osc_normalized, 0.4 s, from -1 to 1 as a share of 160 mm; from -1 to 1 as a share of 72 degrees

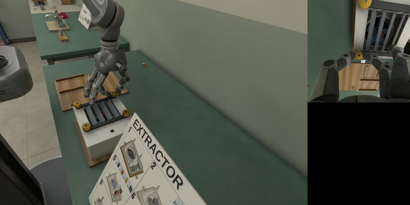R 409 -152 116, -4 0 -100, -100 4 4, 21, tips 0 -23 176, 30 95 176, 0 22 178, -30 95 177. Base. Camera 195 -686 511, 49 61 -63, 80 -59 5

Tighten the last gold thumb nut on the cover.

[0.002, -0.002, 0.002, -0.001, -0.001, -0.236, 0.92, 0.000, 0.000, 0.000, 0.000, 0.000, 0.000, 0.000, 0.000, 0.000, 0.000, 0.000, 0.000, 0.000, 0.000, 0.000]
